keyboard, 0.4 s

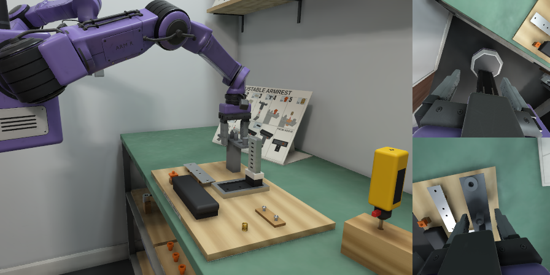R 93 258 987, -1 100 0, 92 1 38, 60. L -373 41 1037, 0 100 0, 64 0 -77, 94. Base. Camera 380, 0 24 97, 100 0 0

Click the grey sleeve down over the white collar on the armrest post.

R> f1 x30
